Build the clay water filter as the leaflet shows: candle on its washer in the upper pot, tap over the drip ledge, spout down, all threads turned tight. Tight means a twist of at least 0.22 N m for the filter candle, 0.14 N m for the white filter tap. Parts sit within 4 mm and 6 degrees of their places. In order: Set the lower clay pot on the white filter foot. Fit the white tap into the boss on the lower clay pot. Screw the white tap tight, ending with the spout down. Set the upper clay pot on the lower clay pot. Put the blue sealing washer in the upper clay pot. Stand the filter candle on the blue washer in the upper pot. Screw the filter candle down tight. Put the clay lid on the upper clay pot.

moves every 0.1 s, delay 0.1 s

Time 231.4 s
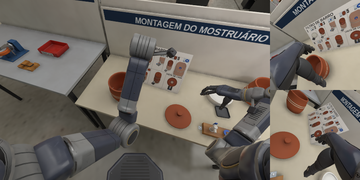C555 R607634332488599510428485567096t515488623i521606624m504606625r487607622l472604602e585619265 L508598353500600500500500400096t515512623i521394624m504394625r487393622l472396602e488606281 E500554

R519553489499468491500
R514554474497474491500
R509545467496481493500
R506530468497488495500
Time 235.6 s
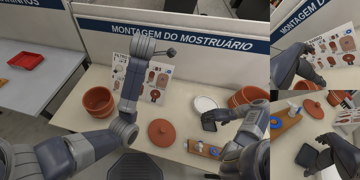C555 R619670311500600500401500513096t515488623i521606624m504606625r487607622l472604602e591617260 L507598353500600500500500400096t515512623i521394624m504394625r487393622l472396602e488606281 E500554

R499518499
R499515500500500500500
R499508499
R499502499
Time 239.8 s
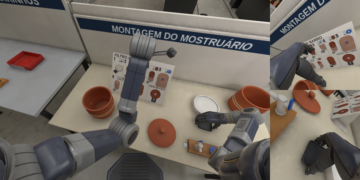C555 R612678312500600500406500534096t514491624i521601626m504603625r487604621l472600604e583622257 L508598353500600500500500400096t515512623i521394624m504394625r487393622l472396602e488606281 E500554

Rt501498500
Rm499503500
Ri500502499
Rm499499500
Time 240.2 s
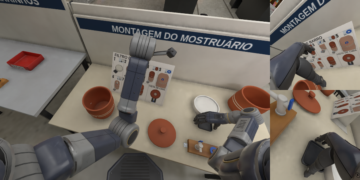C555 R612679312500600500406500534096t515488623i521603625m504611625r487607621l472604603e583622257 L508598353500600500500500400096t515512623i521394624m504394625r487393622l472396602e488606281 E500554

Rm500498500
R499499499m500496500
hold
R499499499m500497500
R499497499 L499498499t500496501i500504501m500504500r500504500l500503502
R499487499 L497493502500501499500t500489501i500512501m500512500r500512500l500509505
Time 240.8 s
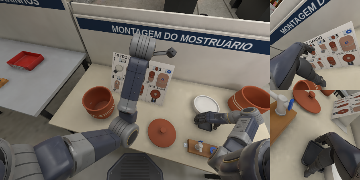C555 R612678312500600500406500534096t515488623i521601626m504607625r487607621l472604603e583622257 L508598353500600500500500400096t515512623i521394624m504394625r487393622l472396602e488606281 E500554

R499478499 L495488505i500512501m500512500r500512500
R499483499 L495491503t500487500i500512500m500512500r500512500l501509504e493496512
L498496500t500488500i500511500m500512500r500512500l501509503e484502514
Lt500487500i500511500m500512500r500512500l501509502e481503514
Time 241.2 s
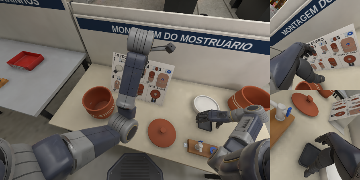C555 R612672312500600500406500534096t515488623i521601626m504607625r487607621l472604603e582623256 L506595355501600500500500400075t515498624i521409626m504408625r488407622l472406607e487604285 E500554

Lt500486500i500511500m500512500r500512500l500512501e481502514
Lt500488500i500511500m500512500r500512500l500513500e480501514
R497498500t500508502i500499500m500495501r500495500l500496502 L498498500500501499500t500501500i500501500m500501500r500506500l500506500e482499514
R487490502501501499500t500515502i500491500m500487501r500487500l500490505 L494486506500502499500t500493499i500505499m500502499r500506500l500505500e490491516
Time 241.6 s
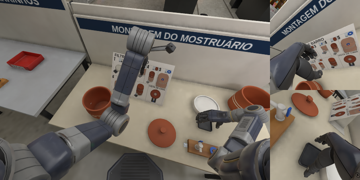C555 R612672312500600500406500534096t515488623i521601626m504607625r487607621l472603603e583623256 L507595355500600500499500400045t515483624i521423626m504423625r488423622l473421609e478605291 E500554

R473483505501502498500m500487500r500487500l500490505 L490473512501503498500t500499500i500504500m500504500l500503500
R455482508500503497500i500494499m500489500r500487500l500489504 L488467514501504497500t500496500m500505500r500503500
R440484510500505496500i500493499m500489500r500487500l500489502 L488468514500503497500t500497500m500504500
R434485510500505496500i500490500m500488500r500487500l500489501 L489470513500503498500t500490499i500504499
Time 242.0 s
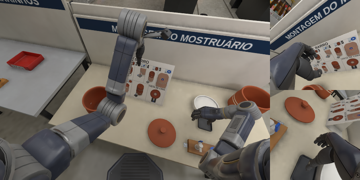C555 R597666315504600500407503538073t515504627i521592626m504592625r487591621l472590609e574626254 L503584361503600500495501400040t515481624i521427626m504426625r488427622l473425609e476598298 E500554

R433485508500505496500t500487498i500490500m500488500r500488500l500489500 L489471512501503498500t501480496i500510498m500504499
R434485507501506496500i500489500m500488500r500489500l500491500 L490472512501503498500t500499500i500502500m500501500
R434484506501506497500i500489500m500493500r500495500l500496500 L491472512501503498500t500506501i500497500
R434482506501505497500i500495500m500495500r500495500l500497500 L490472512501503498500i500494501
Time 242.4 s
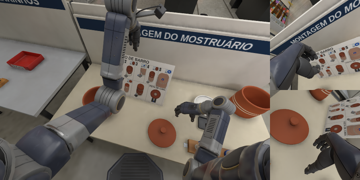C555 R569659319510599500411509546070t515493625i521579626m504577626r487576621l472576609e558630247 L499571367506600500490501401024t515470623i521433625m504428625r488427622l473425609e476588305 E500554

R435481505501506496500t500501501m500499500l500499500 L490472513501503498500
R435481504502506496500t500507501i500498499m500498499 L490472513501503498500
R435481503502506497500t500504500i500497500m500498500 L490472512501503498500t500501500
R435480502501506497500t500510500 L490471512500503498500
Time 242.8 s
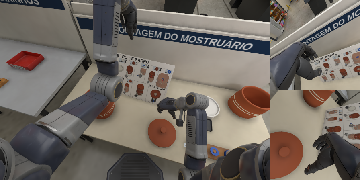C555 R540651321517599501416514553063t515496625i521574625m504574625r487573621l472575609e552631242 L495559373509600501485502401035t515478624i521428625m504428625r488427622l473425609e474577311 E500554

R436479502501505497500t500509499i500499500 L490471513500502498500
R436480502502505497500t500510500e523495544 L490471513501502498500
R435482502502506498500t500510500e518490558 L490471513501503498500
R436483503502506498500t500513500e503485565 L490471513501503499500
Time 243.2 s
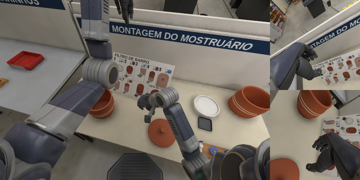C555 R512642322522597502422517560051t515506625i521572625m504573625r487573621l472575609e559630253 L491546379512599501481503402036t515478624i521428625m504428625r488427622l473425609e471563315 E500554

R435483503501505498500t500512500 L490471513501502499500
R434484503501505499500t500503500i500499500m500499500 L490471512501502498500e494466500
R434485503502504499500t500506499i500496499m500497499 L490472511501502498500e488466500
R435487503502504499500t500503500i500499500m500499500 L491473510501502499500e485464499
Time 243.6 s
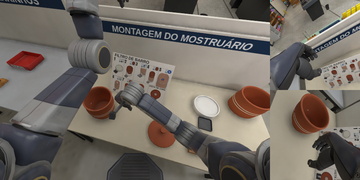C555 R483635324526597502427518566040t515517625i521572625m504572625r487573621l472575609e554621281 L487534385514599500477504403036t515478624i521428625m504428625r488427622l473425609e468548316 E500554

R438488503501504500500t500509499i500498500m500499500 L491476510501502499500
R451490502501503500500t500502500i500503500m500502500 L494481507
R467494501i500502500m500501500 L497487504
R485497501 L500493501
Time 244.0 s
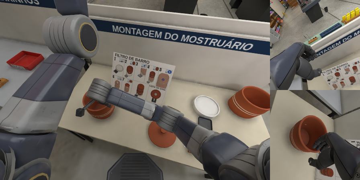C555 R459631325528596503430518569033t515523624i521571625m504572625r487573621l472575609e535609295 L484524390515599501475504403036t515478624i521428625m504428625r488427622l473425609e463534314 E500554

R497499500
hold
L502500499500500499500
hold
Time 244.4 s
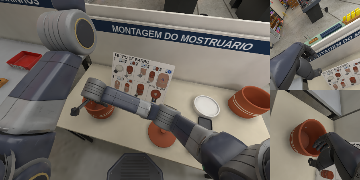C555 R456630325527596503430518569035t515522624i521572625m504572625r487573621l472575609e531607295 L484523390515599501475505403036t515478624i521428625m504428625r488427622l473425609e461531314 E500554

hold
hold
hold
R502500499 L501500497
L501499496
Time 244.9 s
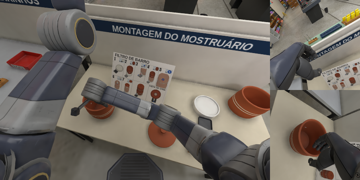C555 R456630325527596503430518569035t515522624i521572625m504572625r487573621l472575609e531607295 L484523390516599501475505403036t515478624i521428625m504428625r488427622l473425609e461531314 E500554

R502499499
R501499499
L501500498
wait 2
L498501499501501502500
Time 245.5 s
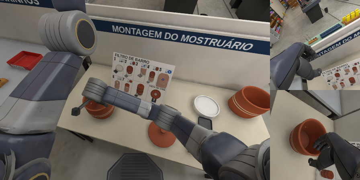C555 R457630325527596503430518569035t515522624i521572625m504572625r487573621l472575609e532607295 L484523390516599501475505403036t515478624i521428625m504428625r488427622l473425609e462532314 E500554

L492504500501503504500
L486507502502505506500e488504504
L480510503503508508500e483508506
L474514504503511511500e480510505
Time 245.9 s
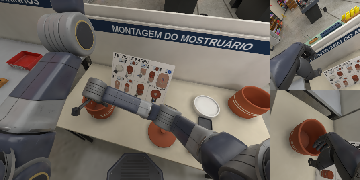C555 R456630325527596503430518569035t515522624i521572625m504572625r487573621l472575609e531607295 L480525391511599502471505405036t515478624i521428625m504428625r488427622l473425609e459533315 E500554

L470518504504513513500e476513507
L467522504504516515500e472516506
L464526503503519517500e467515505
L461530502501521519500e464516501
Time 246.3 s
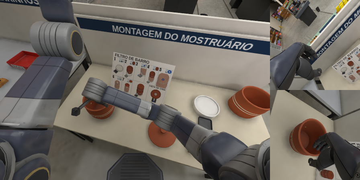C555 R457630325527596503430518569035t515522624i521572625m504572625r487573621l472575609e532607295 L467533393492599507451502413036t515478624i521428625m504428625r488427622l473425609e449539318 E500554

L459535500500524520500e464517500
L459540498499527520500e462520497
L461545495497529519500e459520493
L462549491495532517500e460519491
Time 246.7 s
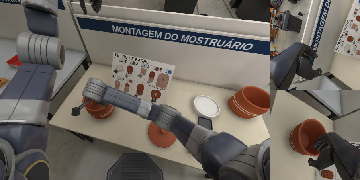C555 R457630325527596503430518569035t515522624i521572625m504572625r487573621l472575609e532607295 L447548394466593516425484436036t515478624i521428625m504428625r488427622l473425609e432548318 E500554

L464553487493534514500e463521487
L468557482492534511500e462520485
L472559478491534508500e464518483
L476559474490534504500e469518482
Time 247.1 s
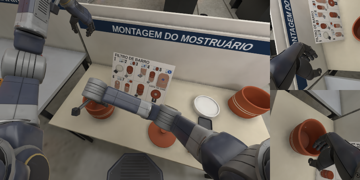C555 R457631325527596503430518569035t515522624i521572625m504572625r487573621l472575609e532607295 L431573390457586527410461481036t515478624i521428625m504428625r488427622l473425609e414558312 E500554

L480558470490532500500e472517482
L485554467490530497500e475516480
L490550466491528494500e479515481
L494544466492524492500e482513482
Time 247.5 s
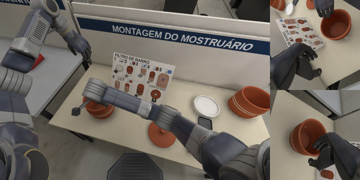C555 R457631325527596503430518569035t515522624i521572625m504572625r487573621l472575609e532607295 L422599377470590533414460532036t515478624i521428625m504428625r488427622l473425609e401565303 E500554

L497538467493520491500e485511484
L499530471495517491500e488509486
L501523476496513491500e492508489
L502517481497509493500e495506493
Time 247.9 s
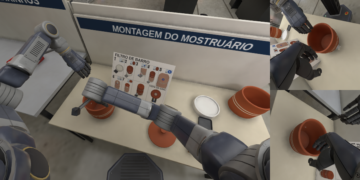C555 R457630325527596503430518569035t515522624i521572625m504572625r487573621l472575609e532607295 L421616364493595530425475561036t515478624i521428625m504428625r488427622l473425609e393571294 E500554

L502511487498506496500e497502496
L501504494499503498500e500501500
hold
L501499499
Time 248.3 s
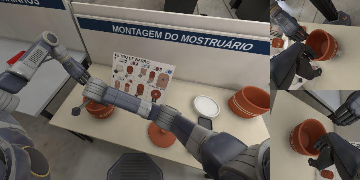C555 R457630326527596503430518569035t515522624i521572625m504572625r487573621l472575609e532607295 L421622358503596527430483570036t515478624i521428625m504428625r488427622l473425609e391572292 E500554

hold
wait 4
L501498500
hold
L502499499
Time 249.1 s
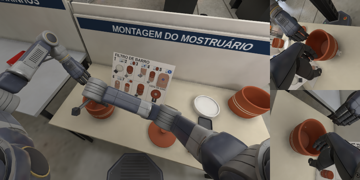C555 R457630325527596503430518569035t515522624i521572625m504572625r487573621l472575609e532607295 L421622358503596527430483569036t515478624i521428625m504428625r488427622l473425609e391572292 E500554

hold
R501501499 L502501498
R502510498 L506509496
R503520498500500501500t500501500i500498500m500498500r500498500l500498500 L511519493
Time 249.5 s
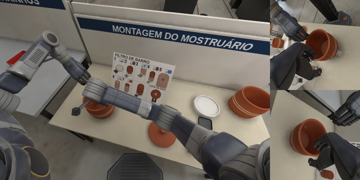C555 R457631325527596503430518569035t515522624i521572625m504572625r487573621l472575609e532607295 L422622358503596527430483569036t515478624i521428625m504428625r488427622l473425609e391573292 E500554

R503525499t500505500i500499500m500499500 L515529490
R502526499t500503500i500498500m500497500r500497500l500498500 L516535490r500502500l500502500
R501522499t500504500i500496500m500495500r500496500l500495500 L511534493t500495500i500502500m500501500e504515497
R500517500t500503500r500496500 L505529497t500497500i500503500m500503500r500503500l500503500
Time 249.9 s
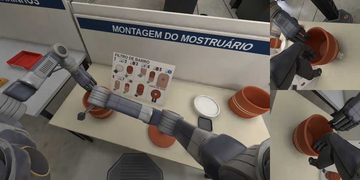C555 R457642325527596502430518569030t515525624i521571625m504570625r487570621l472573609e535612292 L428636355503596527430483570036t515478624i521428625m504428625r488428622l473426609e392580289 E500554

R501510500i500496500m500496500r500496500l500496500 L501523499t500496500i500505500m500504500r500505500l500505500
Rt500504499i500499500m500499500 L501518499t500496500i500505500m500504500r500505500l500505500
R501499499t501513497i500494499m500496499 L501509499i500504500m500504500
Rt500502500i500499500m500499500 L501502498t500492498i500504499m500502499
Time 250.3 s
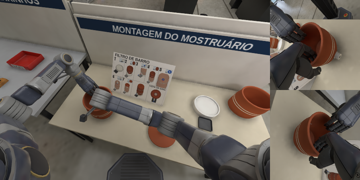C555 R457646325527596503430518569022t515529624i521567625m504566625r488566621l472568609e536613290 L428646354503596527430483570026t515473624i521433625m504432625r488433622l472431609e394585289 E500554

Rt500507498i500496499m500497499 Lt500499500i500501500m500502500
Rt499496501i500501500m501500500r500496500l500495500 Lt500495499i500503499r500505500l500505500
Rt500507498i500496499m500497499r500494500l500494500 Lt500501501i500501501m500501501r500503500l500503500
R501499499t499498502i500499501m500497501r500496500l500494500 Lt500498501i500503501m500504501r500505500l500505500
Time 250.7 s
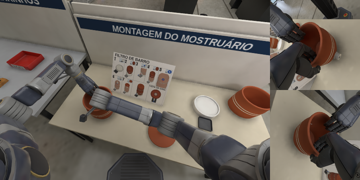C555 R457646325527596503430517569014t515534623i521563624m504563624r487564621l472566610e536613290 L428646354503596527430483569019t515469623i521436625m504434625r488436622l472434609e394585289 E500554

Rt500500502m500497501r500501500l501500500 Lt500499501i500503501m500504500r500505500l500505500
Rt500498502i500499501m500497501r500501500 Lt500497501i500506500m500505500r500505500
Rt500503500i500496500m500495500 Lt500495500i500507500m500506500r500501500l500499500
Rt500505500i500495500m500495500 Lt500495500i500507500
